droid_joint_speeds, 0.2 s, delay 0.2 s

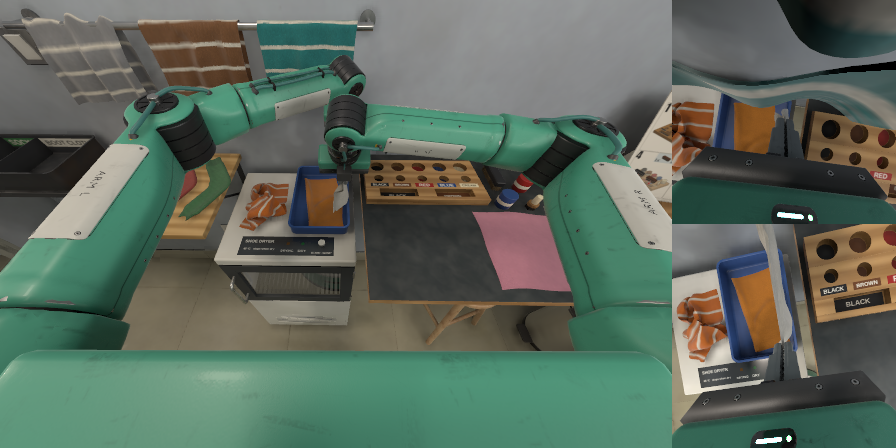R joints 90 22 -87 107 -112 91 -96, 588 -17 988, 38 -1 -92, -1 -100 0, 3. L joints 94 5 -93 59 76 -76 56, 790 -21 989, 39 0 -92, -1 -100 -1, 2. Torso joints 600. Base. Head 0 52. Camera 132 0 1383, 61 0 -79, 0 -100 0

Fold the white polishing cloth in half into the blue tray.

[-0.09, -0.02, -0.06, -0.10, -0.05, -0.08, -0.04, 0.95, -0.10, -0.06, 0.00, -0.18, -0.01, 0.05, -0.11, 1.00, 0.000, 0.000, 0.000, 0.00, 0.00, 0.00]
